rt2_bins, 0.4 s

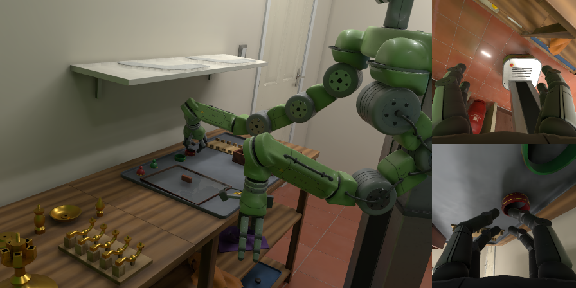R 569 -578 42, -10 -54 -84, 98 -18 0, 13, tips 18 -15 147, 18 15 147, -18 15 146, -18 -15 147. L 363 217 86, 0 0 -100, 0 -100 0, 126, tips 18 74 147, 18 -74 147, -18 -74 147, -18 74 147. Base. Camera 470 1127 657, 1 -95 -33, -99 -4 11

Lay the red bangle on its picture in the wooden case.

0 128 128 124 128 128 128 254 128 134 128 128 123 128 128 123 128 128 133 128 128 128 128 128 128 128 0 128 128 128 128 128 128 128 128 128 128 128 128 128 128 128
